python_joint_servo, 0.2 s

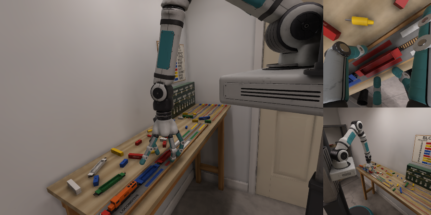R joints -39 44 123 11 13 -173, 371 264 30, -2 3 -100, -93 -36 1, 70, tips 0 -44 147, 110 -36 131, 25 35 147, -25 34 147, -113 -36 129. Torso joints 822. Base. Camera -109 619 370, 78 -57 -24, -60 -79 -9
arm.servo_j([-0.676, 0.767, 2.141, 0.185, 0.233, -3.018])
arm.gripper.move(0.070)
arm.move_thumb(0.000, -0.044, 0.147)
arm.move_index(0.110, -0.036, 0.131)
arm.move_middle(0.025, 0.035, 0.147)
arm.move_ring(-0.025, 0.034, 0.147)
arm.move_little(-0.113, -0.036, 0.129)
torso.move(0.822)
base.move(0.000, 0.000, 0.000)

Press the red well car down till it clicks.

arm.gripper.move(0.091)
arm.move_thumb(0.000, -0.055, 0.147)
arm.move_index(0.113, -0.037, 0.129)
arm.move_middle(0.032, 0.045, 0.147)
arm.move_ring(-0.032, 0.044, 0.147)
arm.move_little(-0.112, -0.037, 0.130)
